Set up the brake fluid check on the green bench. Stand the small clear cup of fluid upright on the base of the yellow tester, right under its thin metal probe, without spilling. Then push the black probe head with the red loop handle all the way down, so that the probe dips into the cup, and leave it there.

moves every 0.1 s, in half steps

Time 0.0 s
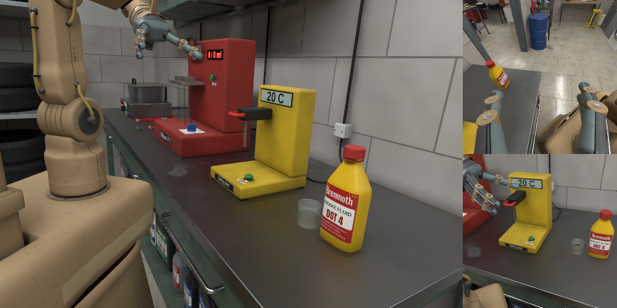C516 R469495407553550431421497438106t500437622i510562623m490562623e423471396

R504500502
R514510498502496501500t500506500i500494500m500494500
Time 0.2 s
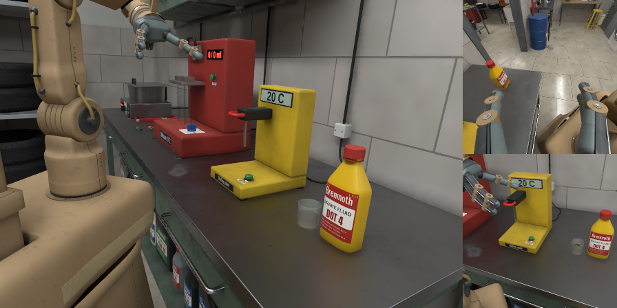C516 R470496407553550431422497438106t500437622i510562623m490562623e423471396

R529526493505490504500t500512500i500489500m500489500
R543542491507482508500t500511500i500489500m500489500
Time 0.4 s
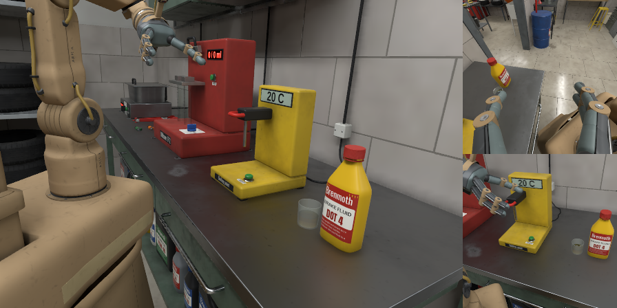C516 R474499406555552435425497434094t500445623i510554624m490554624e422471394

R558556489513474510500t500509499i500490499m500490499
R563564487517468510500t500506499i500497499m500497499
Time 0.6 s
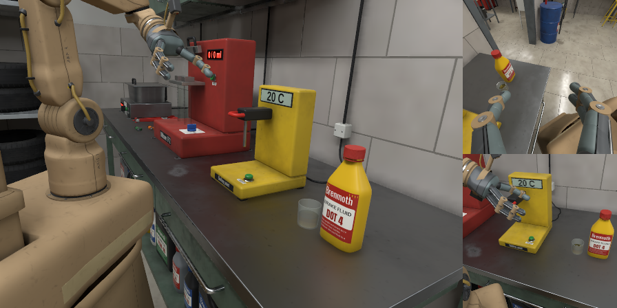C516 R480506404559557443432497427084t500450622i510548623m490548623e420471392

R563564487519466511500t500504500i500496500m500496500
R562562488519466511500t500499501i500496500m500496500
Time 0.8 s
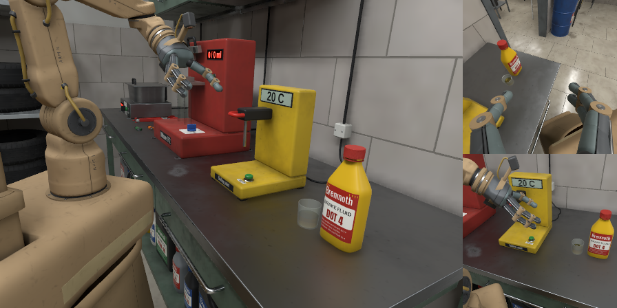C516 R485511403562562452439499421081t500452622i510548623m490548623e417472390

R562562488521468512500t500510502i500487501m500487501
R560562488520468513500t500501500i500499500m500499500
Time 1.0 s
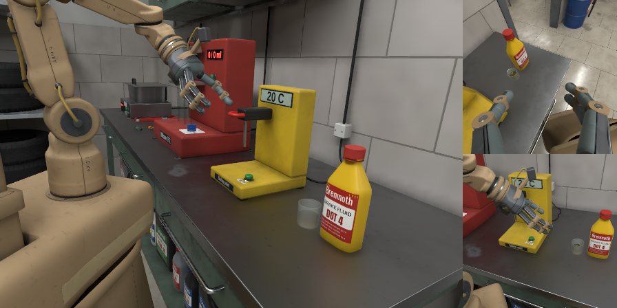C516 R493520402564570467451504413071t500456624i510541624m490541624e414472391

R560560489518466513500t500509499i500495500m500495500
R559560491517466512500t500497499i500505500m500505500
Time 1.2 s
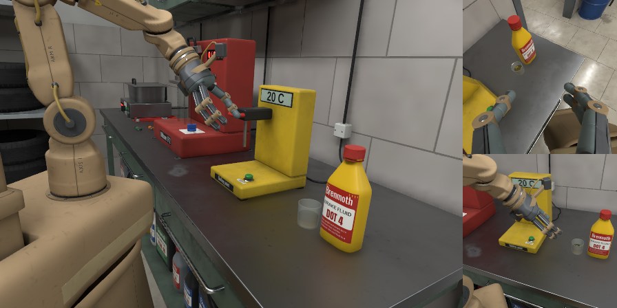C516 R500527401563575480462508408068t500458623i510541623m490541623e415471394

R561562492516464509500
R559562496512466503500
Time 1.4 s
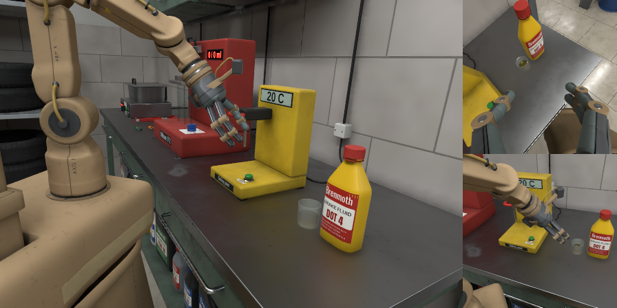C516 R506534400562578493474512404075t500455623i510544624m490544624e420471397

R556562503505470494500
R551564510499474487500
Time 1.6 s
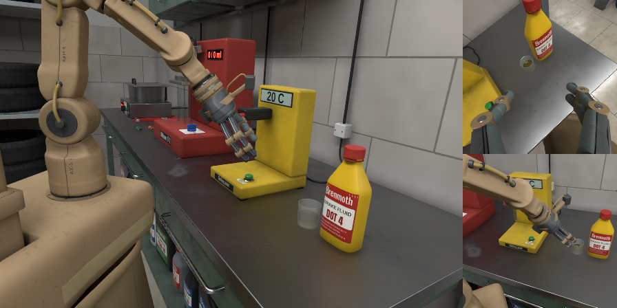C516 R512541401565576501484514402077t500454623i510545624m490545624e427471398

R544564513494478480500
R540564522491482472500
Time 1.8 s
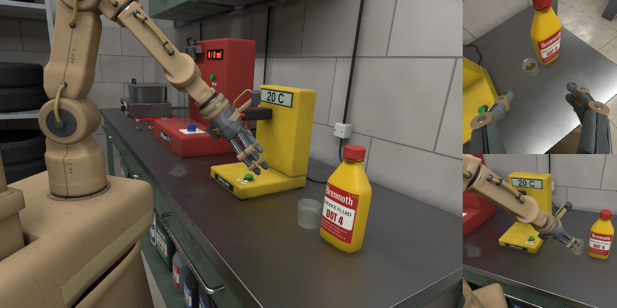C516 R517547403571570505493513401077t500454623i510545624m490545624e435472398

R539570535488492468500
R537574539484504467500
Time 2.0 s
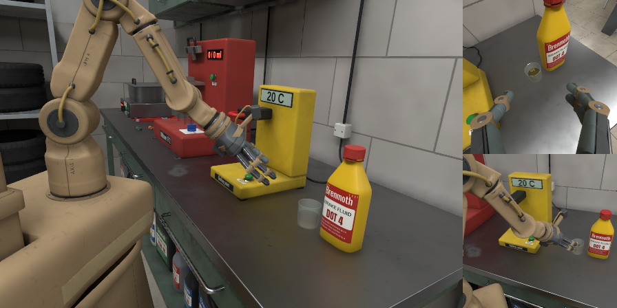C516 R521555406579561502495509401077t500454623i510545624m490545624e444475400

R538578543483514470500
R537578545483522475500
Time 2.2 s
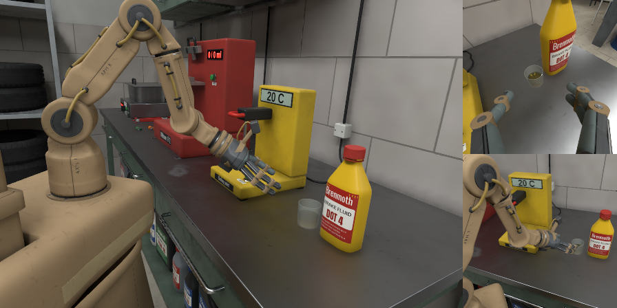C516 R526563411585552493489504401077t500454623i510545624m490545624e456482406

R535574544487526479500
R531566543492526483500
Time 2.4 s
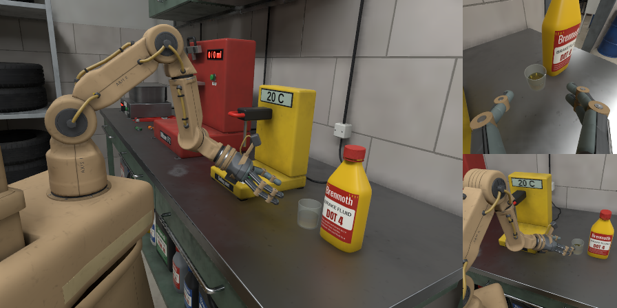C516 R529571415587545482479501402077t500454623i510545624m490545624e464492416

R522552534494520489500
R514536524497514492500
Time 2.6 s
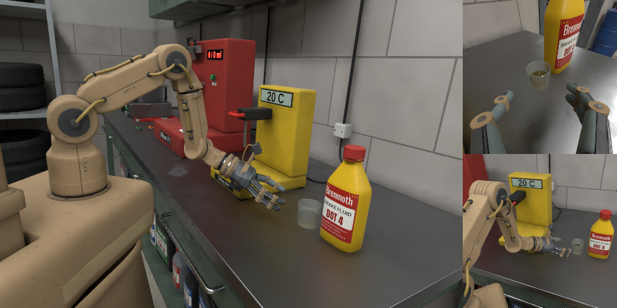C516 R532575418587541475472500404077t500454623i510545624m490545624e467500422

R508518512
hold
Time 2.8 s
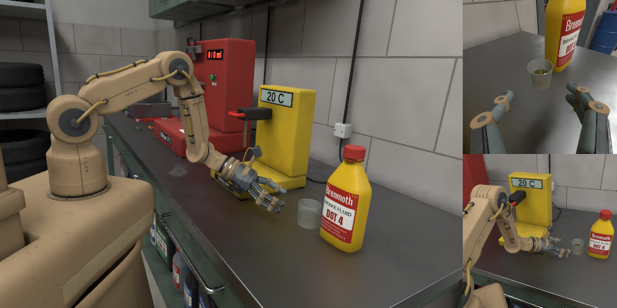C516 R532577419587540473470500404077t500454623i510545624m490545624e468503425

hold
R504500500
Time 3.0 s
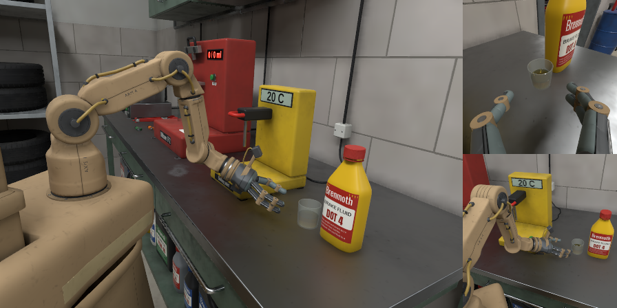C516 R532577418587540473471500404077t500454623i510545624m490545624e468503425

R517506497
R531512490499500502500t500504499i500499499m500499499
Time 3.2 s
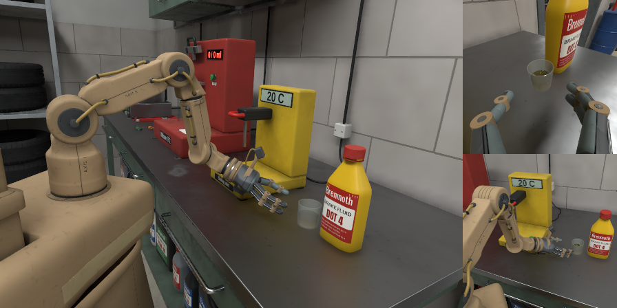C516 R535578418587541473471500404077t500454623i510545624m490545624e468504424

R547516484t500506499i500497499m500497499
R554520483t500505500i500496500m500496500
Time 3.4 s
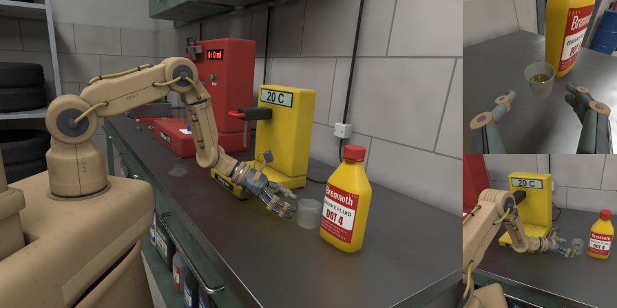C516 R540579416587541473470500404071t500458622i510543623m490543623e471507422

R549520485t500499500i500499500m500499500
R541516488t500503500i500496500m500496500
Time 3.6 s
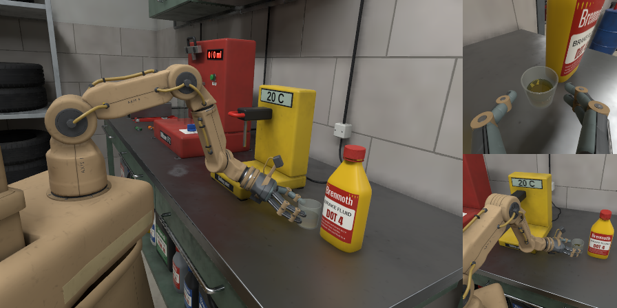C516 R544581414587541473470500404069t500459622i510542623m490542623e473510420

R530512492t500501500i500498500m500498500
R522510495t500502500i500496500m500496500
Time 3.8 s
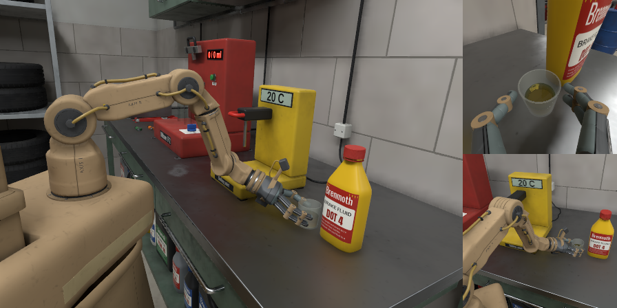C516 R548583413587541473470500404066t500460622i510540623m490540623e474513419

Rt500499500i500499500m500499500
Rt500501500i500497500m500497500
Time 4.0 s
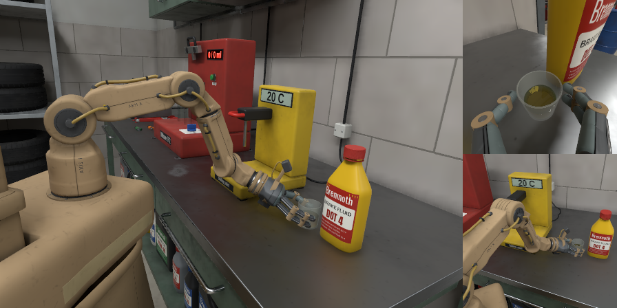C516 R549583413587541473471500404065t500460622i510539623m490539623e475514418

Rt500499500i500501500m500501500
Rt500501500i500497500m500497500
Rt500504500i500495500m500495500
hold
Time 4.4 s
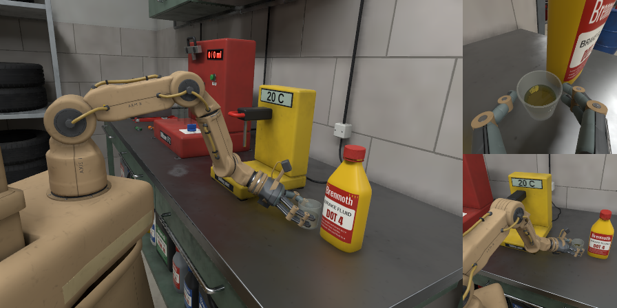C516 R549583413587541473471500404062t500461622i510537623m490537623e475514418

Rt500504500i500495500m500495500
Rt500504500i500495500m500495500
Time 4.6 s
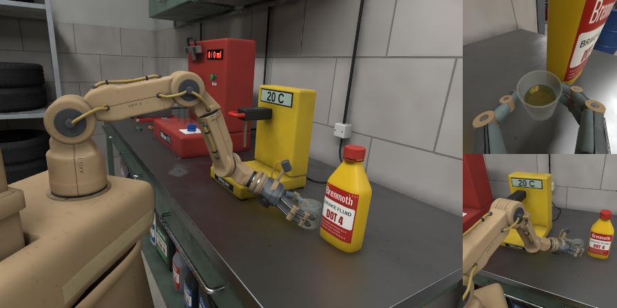C516 R549583413587541473471500404056t500463622i510534623m490534623e475514418

Rt500505500i500495500m500495500
Rt500505500i500495500m500495500
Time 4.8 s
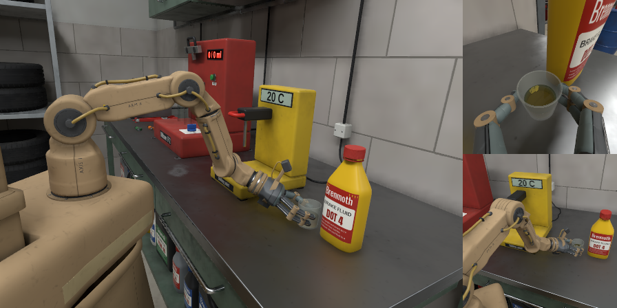C516 R549583413587541473471500404051t500466622i510531623m490531623e475514418

Rt500505500i500495500m500495500
Rt500499500i500495500m500499500
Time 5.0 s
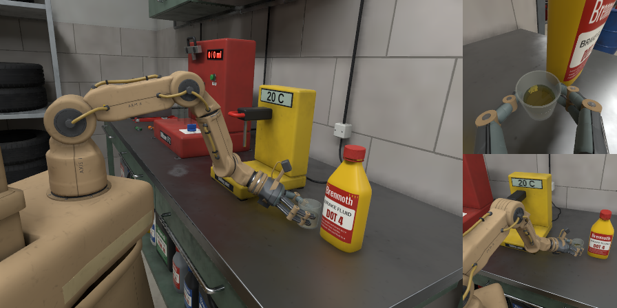C516 R549583413587541473471500404047t500467622i510529623m490529623e475514418

Rt500503500i500498500m500498500
Rt500508499i500496499m500495499
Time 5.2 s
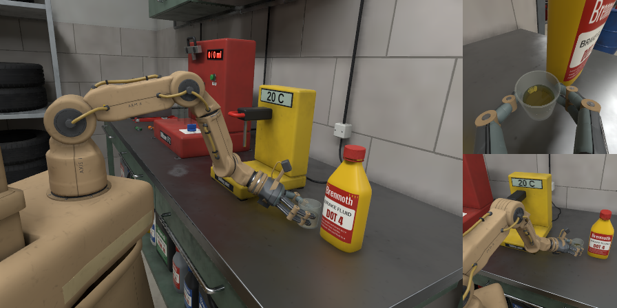C516 R549583413587541473471500404048t500467622i510528623m490529623e475514418

Rt500513498i500494499m500492499
R502498501i500493499
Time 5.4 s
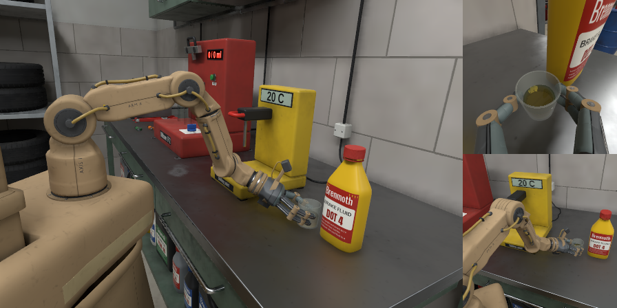C516 R549583413587541473471500404046t500469622i510528623m490529623e475514418

R499484502i500491498m500491498
R496466505t500511498m500490498
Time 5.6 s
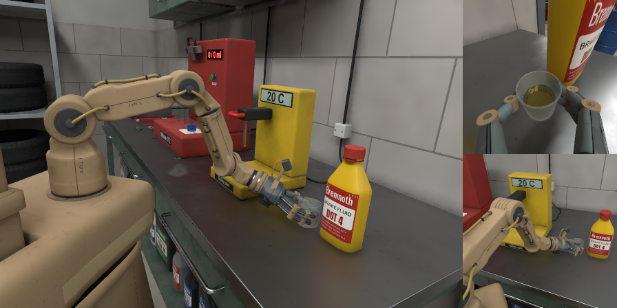C516 R549582413587541473471500404045t500469622i510528623m490529623e475512418

R495452506
R495448506
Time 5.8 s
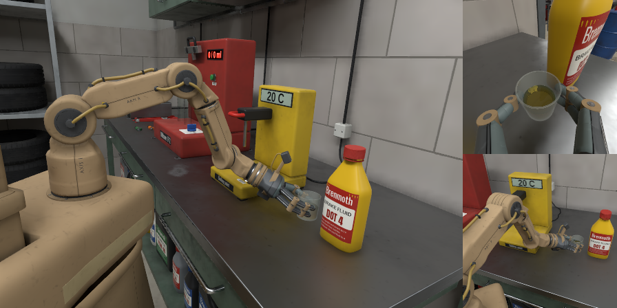C516 R548577414587541473471500404045t500469622i510528623m490529623e473508418

R498454505
R498464504
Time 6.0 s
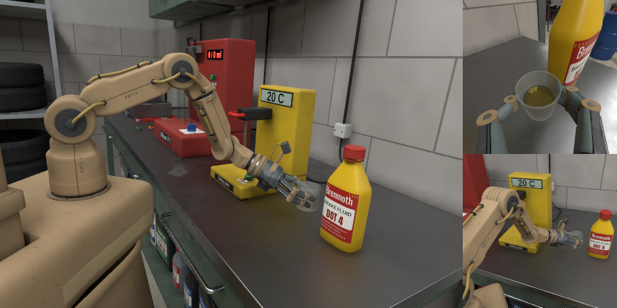C516 R548571414587541473471500404045t500469622i510528623m490529623e471504418

R499480502
hold
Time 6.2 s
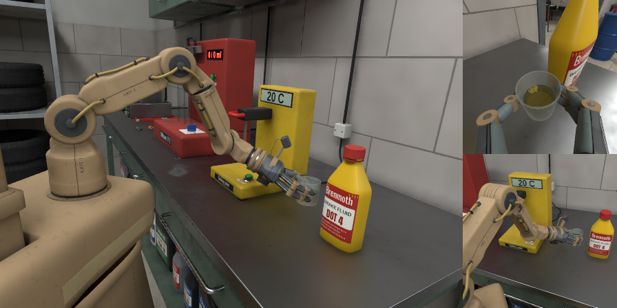C516 R548569414587541473471500404045t500469622i510528623m490529623e470502418

hold
hold
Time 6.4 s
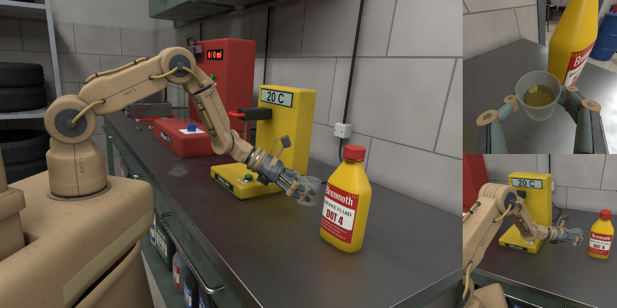C516 R548569414587541473471500404045t500469622i510528623m490529623e470502418

hold
R485498513500494500500
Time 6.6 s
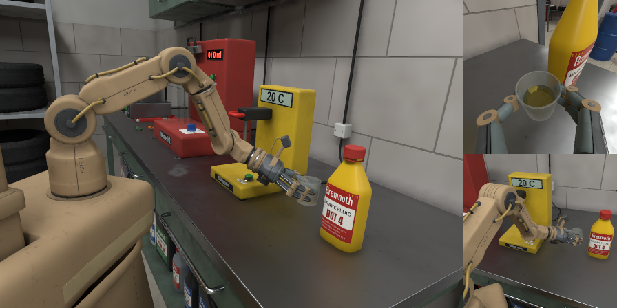C516 R548569414587541473471500404045t500469622i510528623m490529623e470502418

R469498525500488500500
R453498536500484500500
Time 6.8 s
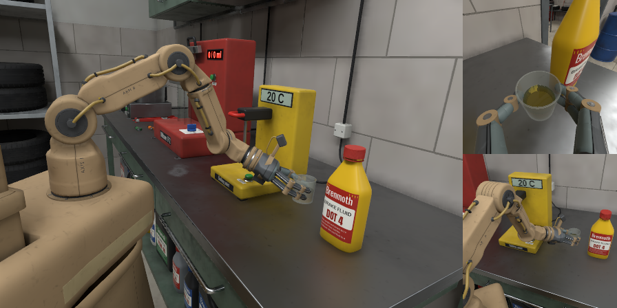C516 R544569417588541477475500403045t500469622i510528623m490529623e469500418

R441498544500478500500
R431498552500472500500
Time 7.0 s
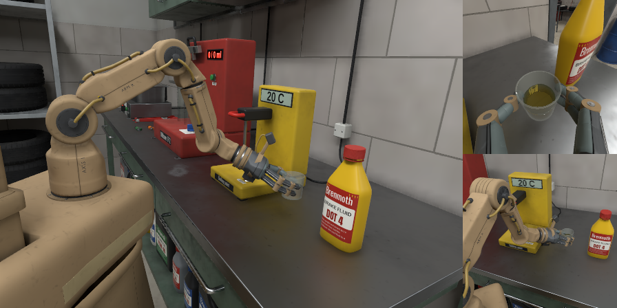C516 R538568422590541484483500402045t500469622i510528623m490529623e466497420

R426498557500470500500
R423498560500470500500
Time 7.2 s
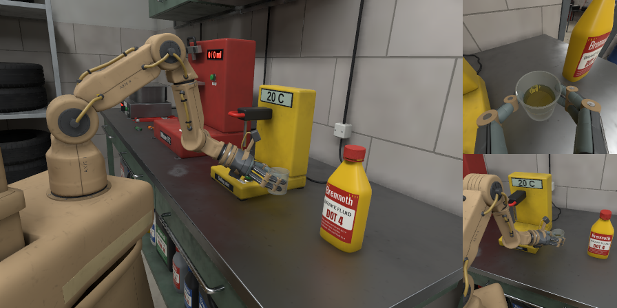C516 R530568428591541494494500400045t500469622i510528623m490529623e463495422

R420498561500470500500
R420498561500468500500
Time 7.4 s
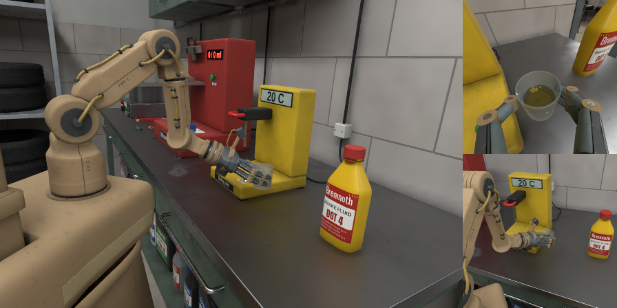C516 R521568435591540504505500400045t500469622i510528623m490529623e459493425

R422498561500468500500
R427498564500468500500
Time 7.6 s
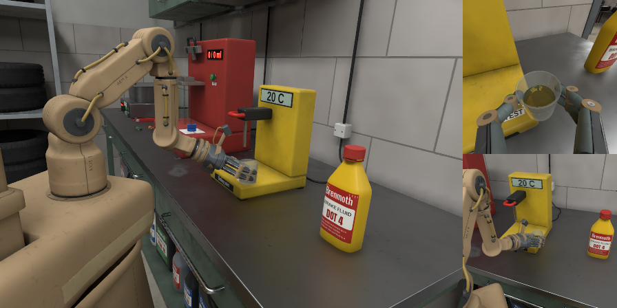C516 R512567441590540515517499401045t500469622i510528623m490529623e456492428

R432498568500466500500
R443500573501464503500
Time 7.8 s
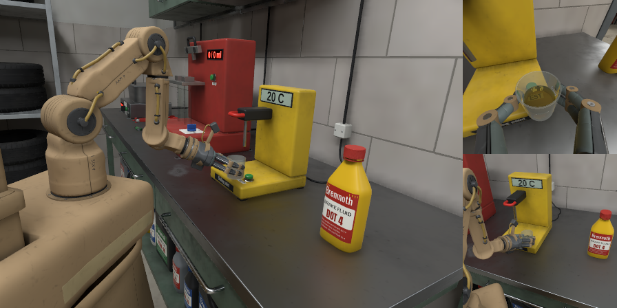C516 R504567449588540526529499404045t500469622i510528623m490529623e452491431

R461502577501462503500
R489504578500462500500
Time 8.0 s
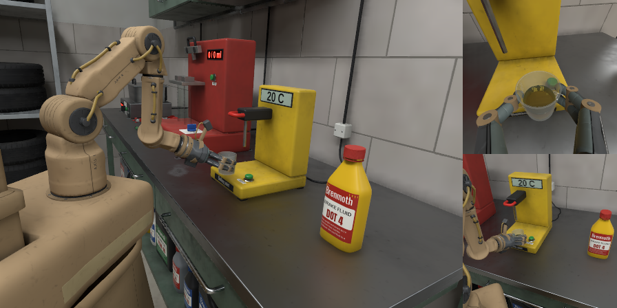C516 R499567457583541538542500409045t500469622i510528623m490529623e450491433

R513506578500464500500
R531508567500470500500
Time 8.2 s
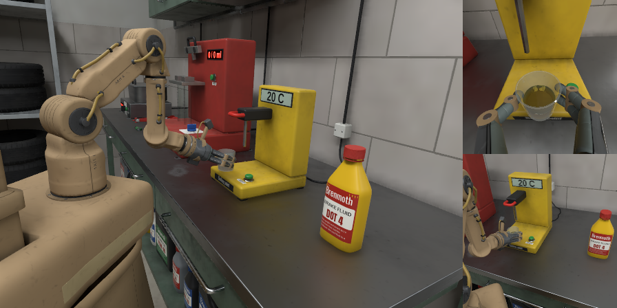C516 R500568466578540548553500415045t500469622i510528623m490529623e451492433

R544508553500478500500
R546506538500484500500
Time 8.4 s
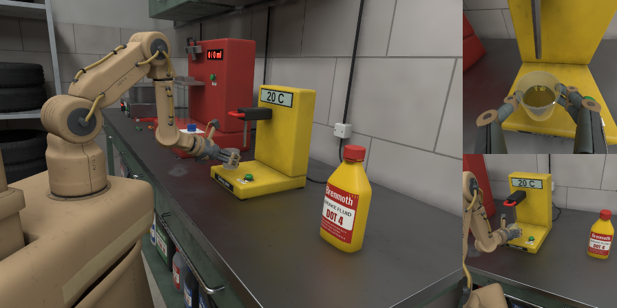C516 R504569472573540555560499420045t500469622i510528623m490529623e454494432

R542504528500488500500
R535504520502490501500
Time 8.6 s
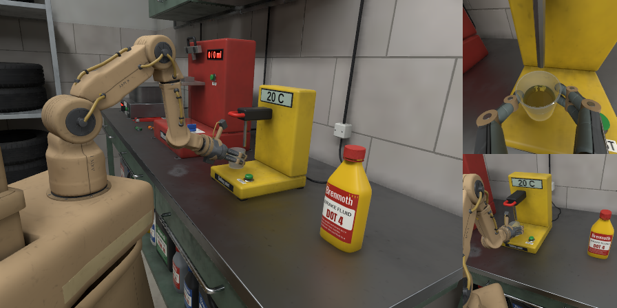C516 R509569476571540558564499423045t500469622i510528623m490529623e457496431

R528504515
R523506512500496500500
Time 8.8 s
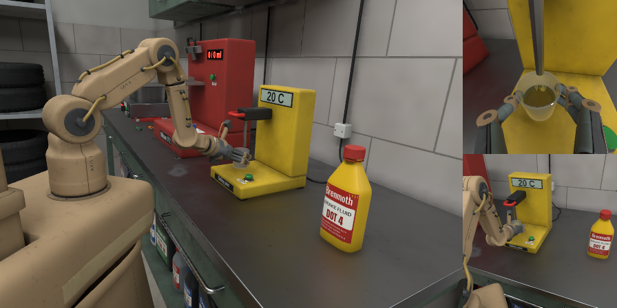C516 R512570477569540560565500424045t500469622i510528623m490529623e459497431

R516510507
R509512504
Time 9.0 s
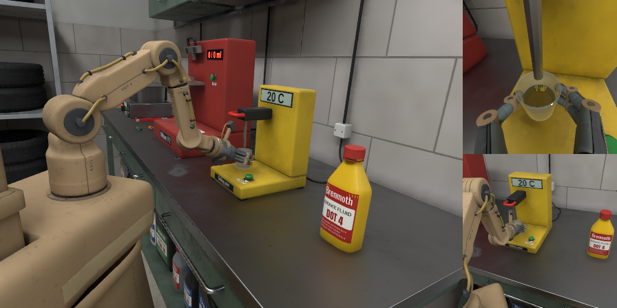C516 R513571478569540561566500425045t500469622i510528623m490529623e460498431

R504512502
R502508501
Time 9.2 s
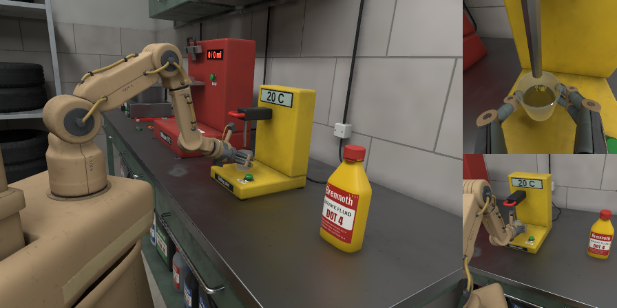C516 R514572479569540561566500425045t500469622i510528623m490529623e460500431

hold
hold
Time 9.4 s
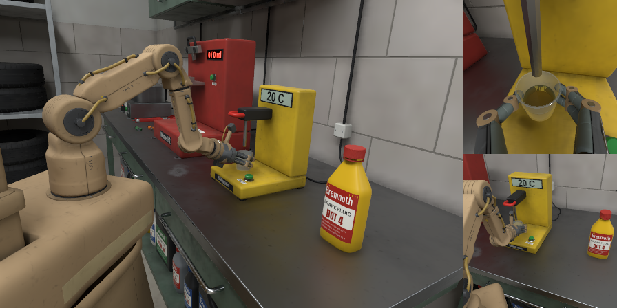C516 R514572478569540561566500425045t500469622i510528623m490528623e461500431

Rt500506499i500496499m500496499
Rt500501500i500499500m500499500
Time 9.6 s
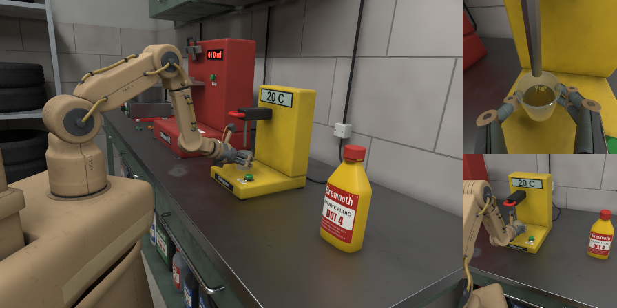C516 R514572478569540561566500425045t500469622i510528623m490529623e461500431

Rt500499500i500501500m500501500
Rt500498500i500502500m500501500
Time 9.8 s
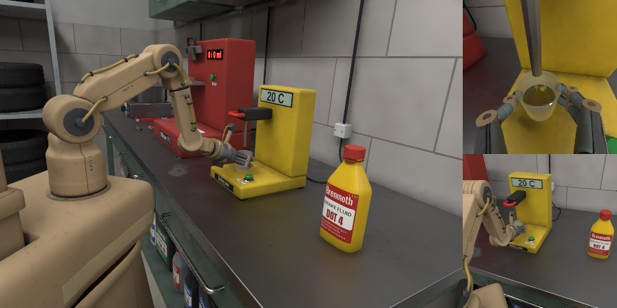C516 R514572478569540561566500425047t500468622i510529623m490529623e461500431

Rt500498500i500502500m500502500
Rt500498500i500503500m500503500
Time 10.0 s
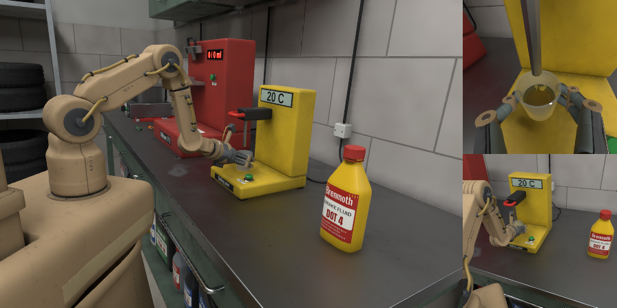C516 R514573478569540561566500425049t500466622i510530623m490530623e461500431

Rt500492500i500509500m500509500
Ri500510500m500510500
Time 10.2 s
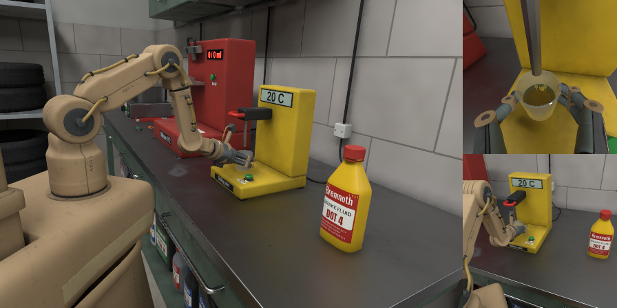C516 R514573478569540561566500425055t500464622i510533623m490533623e461500431

hold
hold
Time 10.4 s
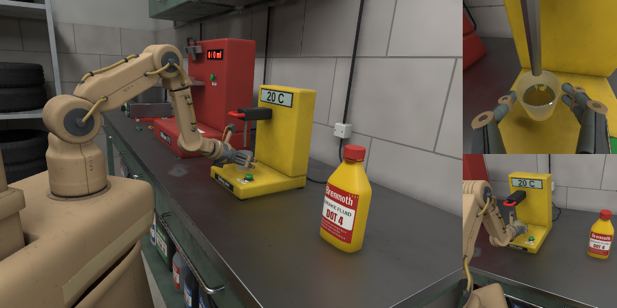C516 R514573478569540561566500425065t500459622i510539623m490539623e461500431

hold
hold
